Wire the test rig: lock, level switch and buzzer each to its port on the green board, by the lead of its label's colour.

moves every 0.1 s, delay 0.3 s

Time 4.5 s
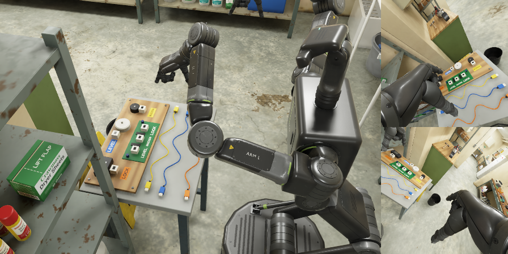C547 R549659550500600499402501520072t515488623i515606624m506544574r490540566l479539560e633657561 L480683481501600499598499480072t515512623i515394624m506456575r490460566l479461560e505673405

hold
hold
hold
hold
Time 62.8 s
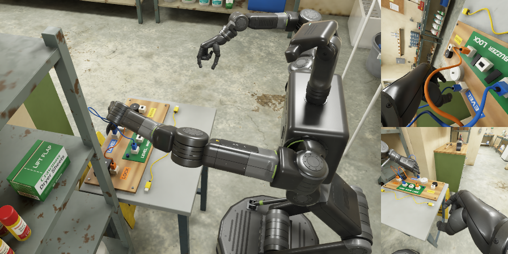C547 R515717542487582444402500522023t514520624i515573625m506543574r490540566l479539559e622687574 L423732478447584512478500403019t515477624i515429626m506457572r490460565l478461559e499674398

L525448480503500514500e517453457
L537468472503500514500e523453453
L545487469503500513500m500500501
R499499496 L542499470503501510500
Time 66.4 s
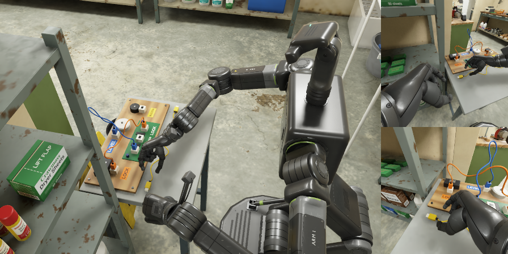C547 R461746430487582444403500523023t514520624i515573625m506543574r490540566l479539559e529719520 L478717380513582556598500478023t515480624i515427626m506457574r490460566l479461559e560694306

R502499503
hold
R501499501
hold
Rt501501500i500499500
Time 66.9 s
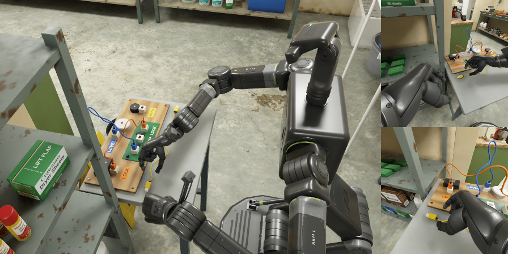C547 R461746430487582444403500523023t514520624i515573625m506543574r490540566l479539559e529718521 L478717380513582556598500478023t515480624i515427626m506457574r490460566l479461559e560694306

R500502498t501504500i500495500
R499508493
R498515488t500500501i500499500
R497521485500499500500t500504499i500495499m500501499r500500499
R498521486t500502500i500496500m500501500r499500500
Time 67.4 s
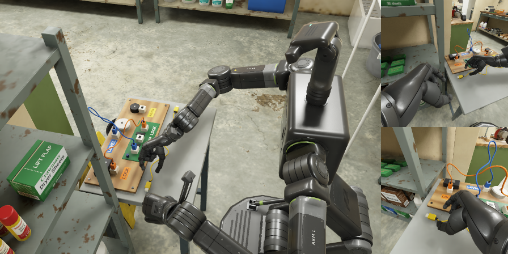C547 R461748429487582444403500523018t515523624i515570626m506543574r490540566l479539559e529719520 L478717380513582556598500478023t515480624i515427626m506457574r490460566l479461559e560694306

R498517491t500505500i500495500
R500510495i500496500m500500501r500500501
Rt500504500i500495500
Rt499504500i500495500
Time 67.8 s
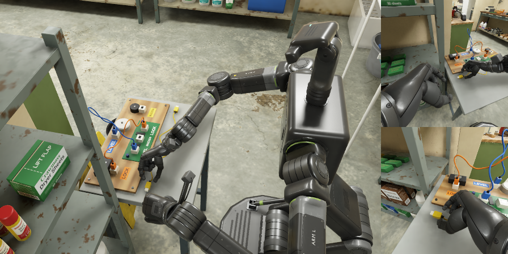C547 R459756423488582444402500522014t515526624i515566625m506544574r490540566l478539559e529723514 L478717380513582556598500478023t515480624i515427626m506457574r490460566l479461559e560694306

Rt499504500i500495500
Rt499505500i500495500 L501499501
Rt499505500
R500493501t500505499i501496499m500500499r500500499
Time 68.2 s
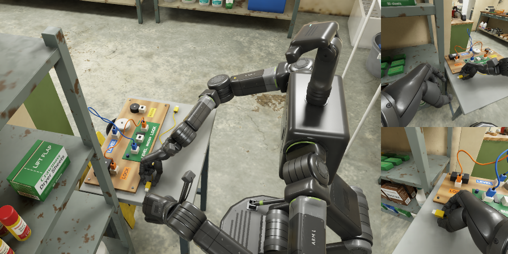C547 R460757422488582444402500522008t516529625i516561626m506544574r490540566l478539559e529724513 L478717380513582556598500478023t515480624i515427626m506457574r490460566l479461559e560694306

R500485501t500509497i501491497m500500497r500500497l501500498
R500473503506495504500t501510496i502490496e492479503
R501465506514488509500t500506498i501494498m500500497r500500497l501500497e489467506
R500465512520483513500i501495498m500500497r500500497e491463510
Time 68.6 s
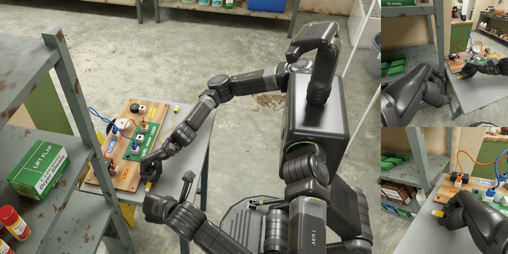C547 R459756422488582444402500522006t515531625i516559626m506544574r490540566l478539559e528723513 L478717380513582556598500478023t515480624i515427626m506457574r490460566l479461559e560694306

R500470517523481515500m500500497r500500497l500500498
R500478521523480515500t501505499m500500497r500500497l500500498
R501484523524480515500m500500497r500501498l500501498
R501489524523480515500
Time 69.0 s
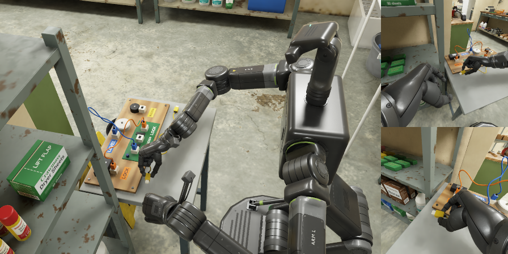C547 R459742427483592464402481498005t515531624i516559625m506544570r490540561l479539556e525709518 L478717380513582556598500478023t515480624i515427626m506457574r490460566l479461559e560694306

R501492524523480514500
R501494524523480514500e505476518
R501495524524480515500e506476517
R501496524524480515500e507478516
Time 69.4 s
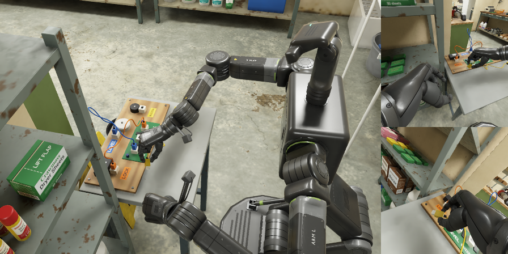C547 R458738437471595487412468466006t516531624i516559625m506544567r490541560l479540554e526699526 L478717380513582556598500478023t515480624i515427626m506457574r490460566l479461559e560694306

R501496525523480515500e509479517
R501497527523480515500
R501497528523480515500
R499498531524480514500
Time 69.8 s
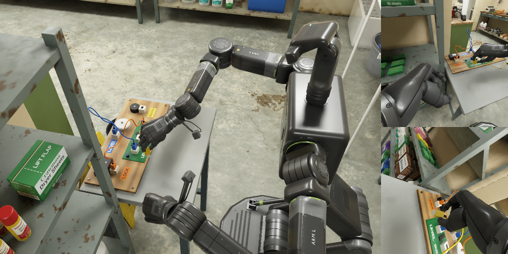C547 R457736447452587507434469432006t516531624i516559625m506544567r490541560l479540554e530689534 L478717380513582556598500478023t515480624i515427626m506457574r490460566l479461559e560694306

R497499534523480514500
R492504535520483512500
R486511534514487509500
R483514525508493505500
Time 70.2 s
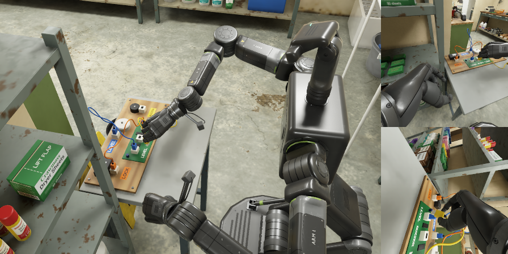C547 R456734460430570517463486408006t516531624i516559625m506544567r490541560l479540554e535682542 L478717380513582556598500478023t515480624i515427626m506457574r490460566l479461559e560694306

R485514513503498502500
R491509503
R497504501
R501499501500500501500
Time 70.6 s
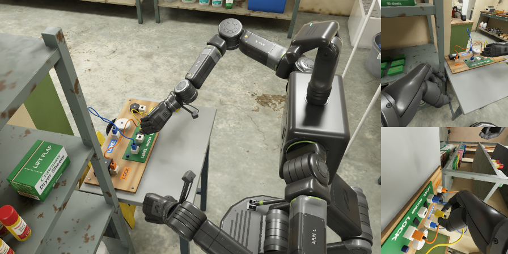C547 R450739472420558517479500402006t516531624i516559625m506544567r490541560l479540554e537682545 L478717381513582556598500478023t515480624i515427626m506457574r490460566l479461559e560694306

hold
hold
hold
hold
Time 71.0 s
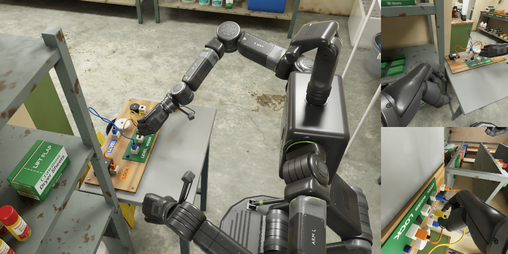C547 R448740472420557517479500402006t516531624i516559625m506544567r490541560l479540554e537683544 L478717380513582556598500478023t515480624i515427626m506457574r490460566l479461559e560694306

R500504499500500502500
R500508499500501503500
R500507500500501503500
R500503501
